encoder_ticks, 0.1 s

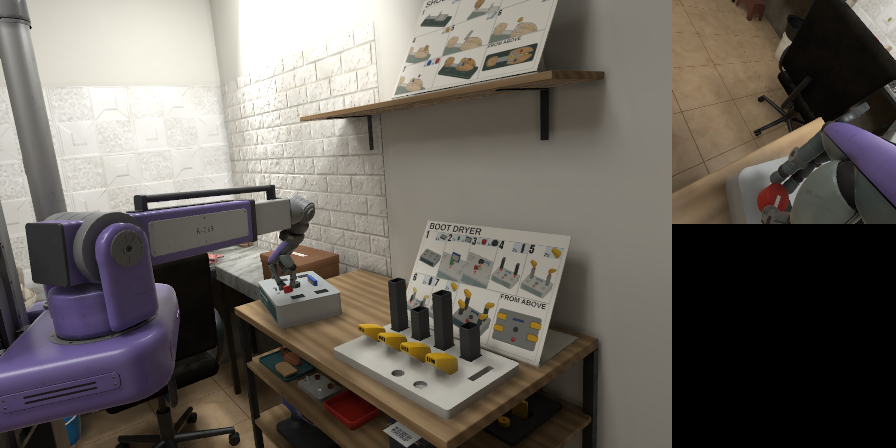R joints -45 85 132 25 -86 -91, 426 465 127, 14 -16 -98, -68 70 -21, 20, tips 16 28 122, 23 63 123, 6 63 123, -8 29 64, -17 31 57. Torso joints 698. Camera 237 -778 529, 27 94 -19, 95 -29 -9
1540,3019,132,2329,1068,1010,20,16,28,122,23,63,123,6,63,123,-8,29,64,-17,31,57,698

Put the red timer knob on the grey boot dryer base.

1526,3019,158,2347,1023,924,5,17,43,117,22,54,121,6,56,120,-8,29,63,-16,31,58,698
